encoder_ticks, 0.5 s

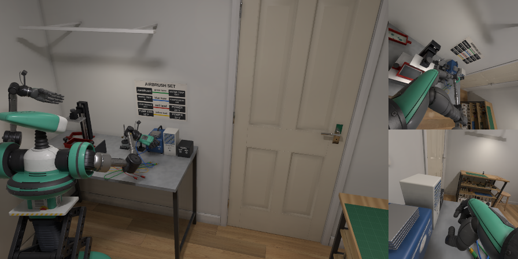R joints 60 45 -36 81 -4 -111 122, 600 -518 106, 36 -42 -83, -46 -86 24, 14, tips 17 26 106, 17 67 108, 7 43 74, -10 40 66, -22 39 59. L joints 95 22 -12 107 90 -98 116, 404 31 548, -24 -96 -15, -89 16 43, 96, tips 15 12 123, 21 -106 124, 4 -106 125, -13 -107 122, -28 -104 102. Torso joints 171. Base. Camera -1251 -783 1097, 91 -1 -42, -1 -100 0
2735,2562,1642,2969,2006,780,3439,14,17,26,106,17,67,108,7,43,74,-10,40,66,-22,39,59,3128,2297,1913,3266,3072,934,3367,96,15,12,123,21,-106,124,4,-106,125,-13,-107,122,-28,-104,102,171,0,0,2048

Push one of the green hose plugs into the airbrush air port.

2673,2337,1919,2892,1649,739,3383,14,17,26,106,17,68,108,7,43,74,-10,40,66,-21,39,59,3130,2296,1912,3265,3072,934,3368,96,15,12,123,21,-106,124,4,-106,125,-13,-107,122,-28,-104,102,170,0,0,2048
